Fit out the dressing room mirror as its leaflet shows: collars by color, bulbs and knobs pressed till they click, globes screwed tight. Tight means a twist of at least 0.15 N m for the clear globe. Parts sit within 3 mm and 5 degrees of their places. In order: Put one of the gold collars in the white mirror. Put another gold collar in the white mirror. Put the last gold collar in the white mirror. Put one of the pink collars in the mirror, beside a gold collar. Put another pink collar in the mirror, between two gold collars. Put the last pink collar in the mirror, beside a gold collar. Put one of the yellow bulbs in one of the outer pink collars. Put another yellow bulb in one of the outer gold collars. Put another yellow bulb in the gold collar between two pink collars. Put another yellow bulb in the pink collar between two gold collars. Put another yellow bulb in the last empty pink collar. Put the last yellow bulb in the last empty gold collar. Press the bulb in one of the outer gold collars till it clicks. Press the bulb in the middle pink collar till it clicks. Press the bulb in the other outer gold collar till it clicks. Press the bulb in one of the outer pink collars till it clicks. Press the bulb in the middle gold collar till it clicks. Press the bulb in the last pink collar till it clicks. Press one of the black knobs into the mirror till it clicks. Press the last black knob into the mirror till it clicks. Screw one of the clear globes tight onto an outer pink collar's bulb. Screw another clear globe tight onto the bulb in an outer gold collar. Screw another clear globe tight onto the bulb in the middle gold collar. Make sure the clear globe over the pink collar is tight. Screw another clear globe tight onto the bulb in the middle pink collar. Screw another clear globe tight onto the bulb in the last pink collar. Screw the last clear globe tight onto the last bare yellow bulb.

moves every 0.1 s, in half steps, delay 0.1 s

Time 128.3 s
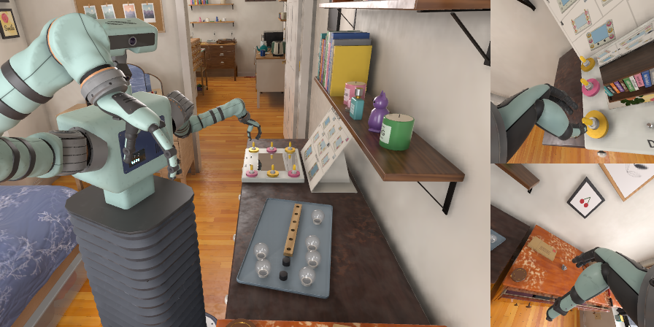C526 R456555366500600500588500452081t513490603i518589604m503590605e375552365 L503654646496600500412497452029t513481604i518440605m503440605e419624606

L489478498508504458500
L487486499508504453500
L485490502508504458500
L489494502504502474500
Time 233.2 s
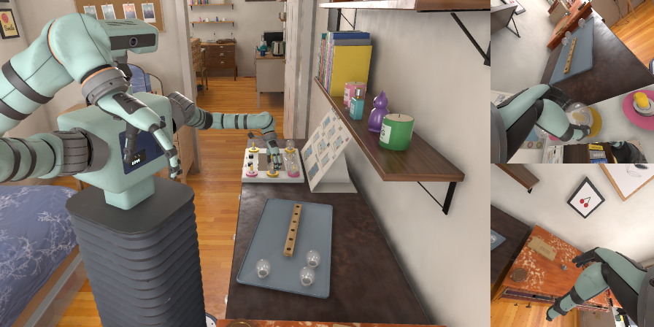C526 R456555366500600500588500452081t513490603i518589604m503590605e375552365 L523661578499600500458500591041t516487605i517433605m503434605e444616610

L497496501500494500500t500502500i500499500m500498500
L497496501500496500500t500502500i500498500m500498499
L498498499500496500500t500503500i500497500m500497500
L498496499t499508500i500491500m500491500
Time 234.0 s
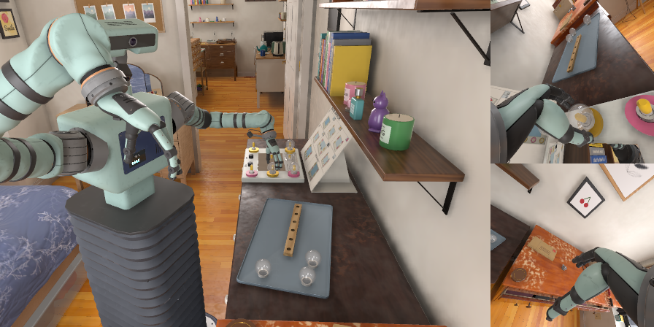C526 R456555366500600500588500452081t513490603i518589604m503590605e376552365 L522659578499600500453500588061t514497605i517424605m503424605e443615610

L517436499500488500500t499500500
L534440498500480500500t499500500
L553462496501472498500
L564484496501468498500
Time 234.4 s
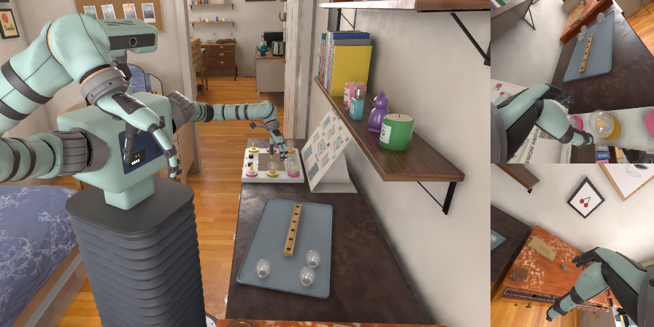C526 R456555366500600500588500452081t513490603i518589604m503590605e375552365 L528647577499600500443500582062t513497605i518423605m503424605e446608613

L566498497498466499500
L559514497499466497500
L550534496501466498500
L533544497501472498500e518530483
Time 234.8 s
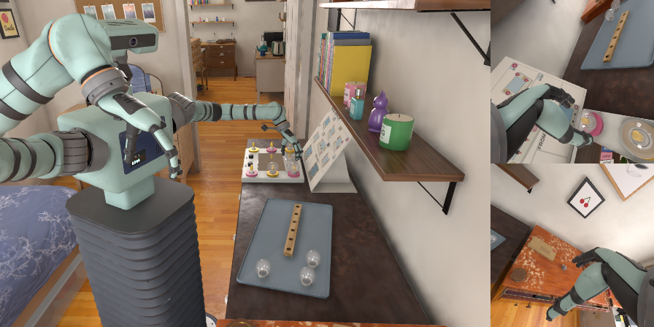C526 R456555366500600500588500452081t513490603i518589604m503590605e375552365 L543649576499600500425499566062t513497605i518423605m503424605e455607611

L514546500501480498500
L503540499501488498500
L497530498
L496518500
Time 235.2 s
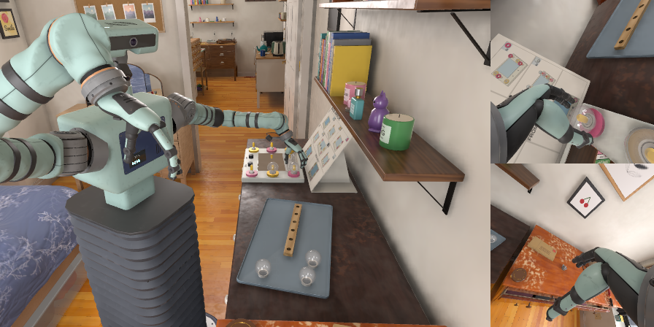C526 R456555366500600500588500452081t513490603i518589604m503590605e375552365 L546659576499600500417499555062t513497605i518423605m503424605e457613608

L497506501
hold
hold
Lt500498500i500502500m500503500
L498496499498502499500t500496500i500505500m500505500
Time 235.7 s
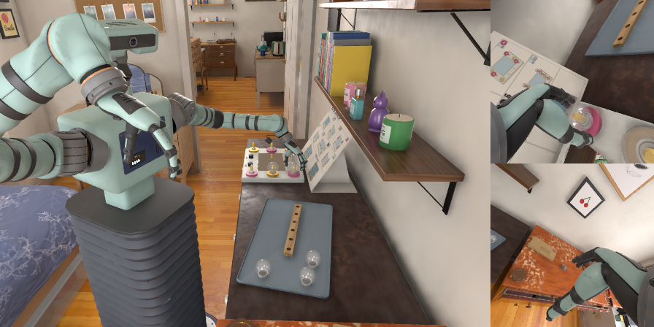C526 R456555366500600500588500452081t513490603i518589604m503590605e375552365 L546661576500600501417499555062t513497605i518423605m503424605e457614607

Lt500496500m500505500
Lt500496500i500505500m500505500
Lt500496500i500505500m500505500
L497498501t500496500i500505500m500505500
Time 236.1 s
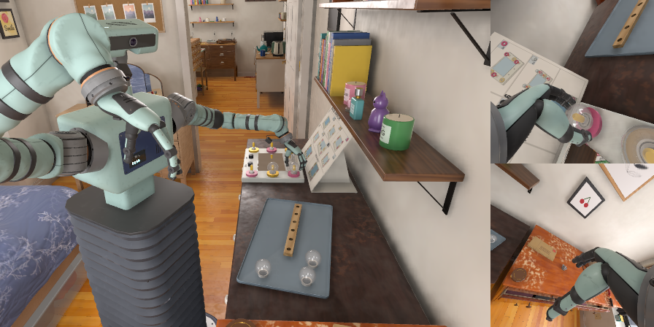C526 R456555366500600500588500452081t513490603i518589604m503590605e375552365 L546661576500600500417500556052t513493605i518429605m504429605e457614607

Lt500496500i500505500m500505500
L497496501501504498500t500496500i500505500m500505500
L497496501501518498500t500496500i500502500m500505500
L497496501500530500500t500498500m500501500
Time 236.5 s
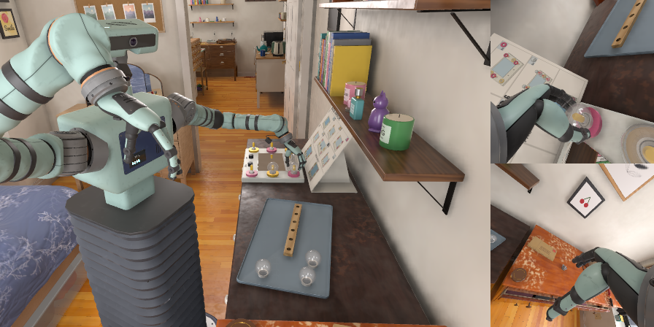C526 R456555366500600500588500452081t513490603i518589604m503590605e375552365 L546661576501600500419500559044t513490605i518433606m503434606e457615607

L497496501500536500500t500492499i500506499m500502499
L497496501500538500500t500486498i499510498m500504498
L496496500500538500500t500485497i499512498m501506498
L496496500502538501500t499484497i500513498m501507498
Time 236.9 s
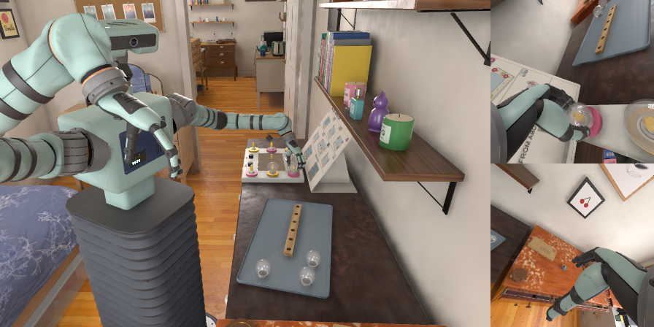C526 R456555366500600500588500452081t513490603i518589604m503590605e375552365 L546661576500600500435500576041t514488604i518434605m503435605e461615605

L496496500502528501500t496485497i501514498m501507499
L494494498498490499500
L494494498t491485497
hold
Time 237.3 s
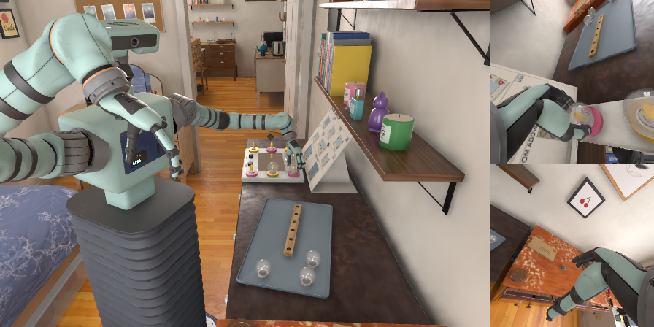C526 R457555366500600500588500452081t513490603i518589604m503590605e375552365 L546661576501600499443501582040t517487604i517434605m502436605e463615604

hold
hold
L498496499500500500500
Lt492485497m502506498
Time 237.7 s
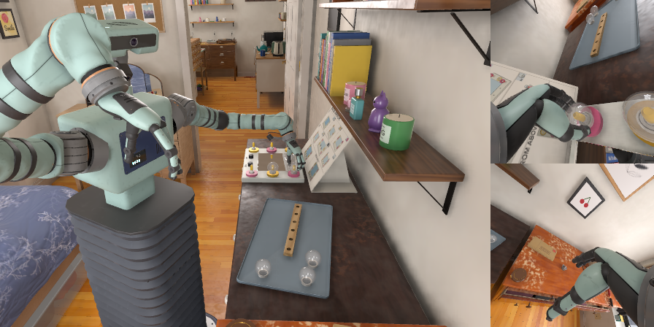C526 R456555366500600500588500452081t513490603i518589604m503590605e375552365 L546661576501600499442501581040t516487604i517434605m502436605e462615604

hold
hold
L496496500500498500500t494488498i500510499m501504499
L496496500500494500500t498496500i500503500m500501500
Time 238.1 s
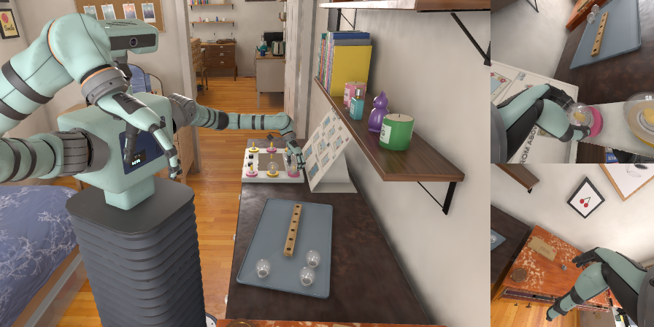C526 R456555366500600500588500452081t513490603i518589604m503590605e375552365 L547661576501600499441501581040t516487604i517434605m503436605e463615604

L496496500500494500500t500501500i500499500m500499500
L494496501503496499500i500499500m500499500
L496496500503496499500t500502500i500498500m500498500
L497496498500496500500t500503500i500498500m500498500
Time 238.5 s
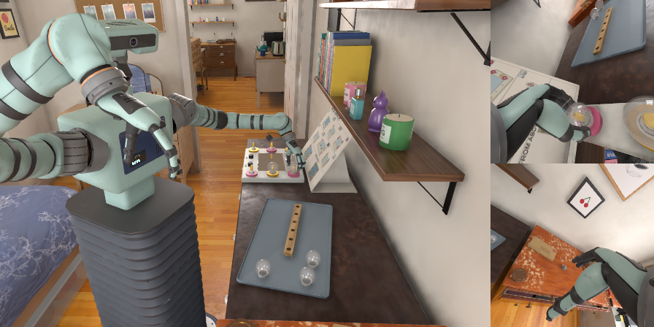C526 R456555366500600500588500452081t513490603i518589604m503590605e375552365 L546661576501600500437500578043t515489604i517432605m503434605e461615605

L497492501t500506500i500495500m500494500
L497486501t499510500i500490500m500487500
L498472499t498514500i500486500m501484500
L499458494t498513500m501486500
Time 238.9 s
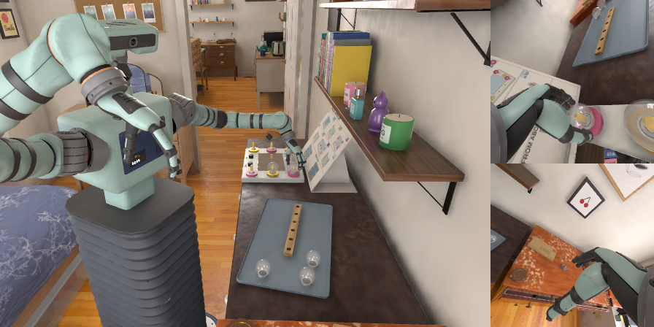C526 R456555366500600500588500452081t513490603i518589604m503590605e375552365 L546659576501600500436500577059t515496605i517425606m503425606e461614606

L497444472i500492500
L496438443500498500500m500497500
L494458409500494500500
L494484382497492501500
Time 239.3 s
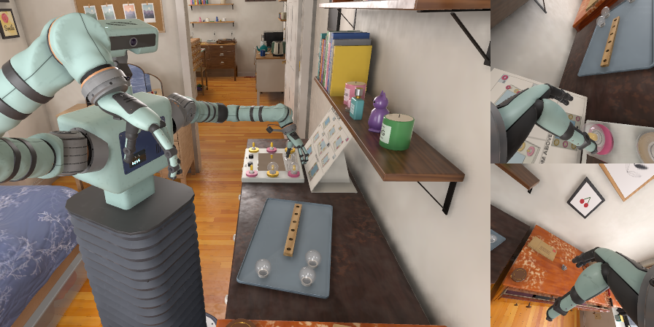C526 R456555366500600500588500452081t513490603i518589604m503590605e375552365 L546648567501600501435500576080t513507604i518414605m504414606e462608608

L496496372497492501500
L495502371500492500500e548512469
L493506373498490499500e553526458
L493506373498488499500e557532448
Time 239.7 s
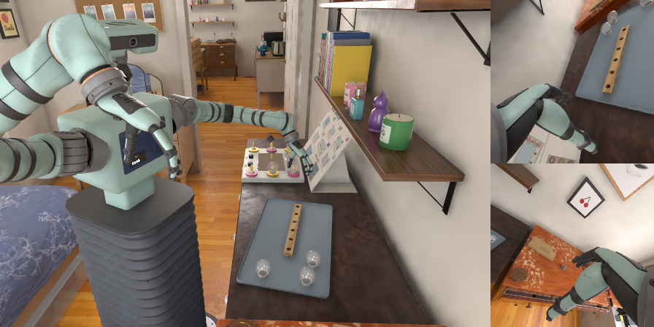C526 R456555366500600500588500452081t513490603i518589604m503590605e376552365 L545648543500600501431499572080t513507604i518414605m503414606e471606603

L495506371498488499500e561540434
L495504371498488499500e559546422
L494504368498488499500e557548411
L494504368498488499500e553546398
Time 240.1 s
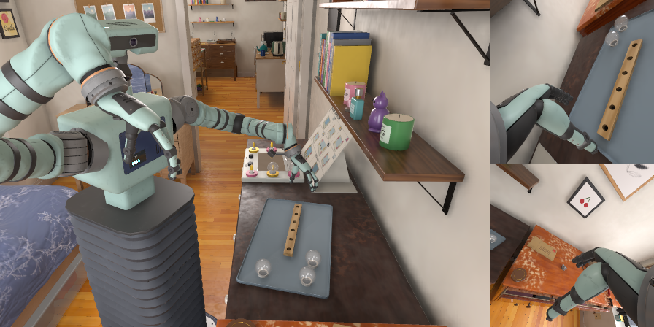C526 R456555366500600500588500452081t513490603i518589604m503590605e375552365 L544651511500600501423499564080t513507604i518414605m503414606e484614589

L495506371498488499500e548542391
L495506371498488499500e541536384
L495506371500490500500
L495504371500490500500
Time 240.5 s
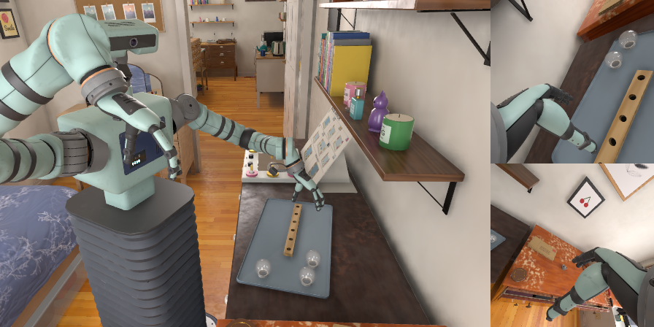C526 R456555366500600500588500452081t513490603i518589604m503590605e375553365 L543653483499600501418499557080t513507604i518414605m503414606e495623566

L493506370498490499500
L493506373499490497500
L493504381499492497500
L493504396498494499500
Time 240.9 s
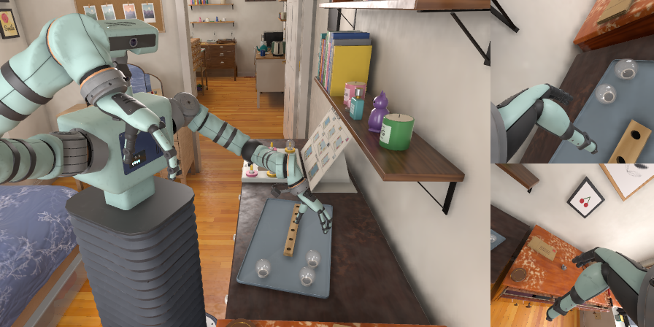C526 R456555366500600500588500452081t513490603i518589604m503590605e375552365 L542654455499600501413499550080t513507604i518414605m503414606e499625539

L493502425
L497500453499498497500
L498500477
L498498496
